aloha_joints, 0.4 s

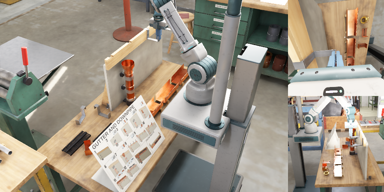R joints 10 42 -43 90 32 62 28, 495 -345 352, 0 2 -100, -100 0 0, 3. Torso joints 601. Base. Camera -311 1072 1211, 43 -64 -64, -85 -53 -4
[0.177, 0.729, -0.758, 1.569, 0.561, 1.080, 0.486, 0.03, 0.601, 0.000, 0.000, 0.000]

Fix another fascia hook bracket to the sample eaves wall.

[0.129, 0.727, -0.784, 1.614, 0.542, 0.987, 0.510, 0.00, 0.601, 0.000, 0.000, 0.000]
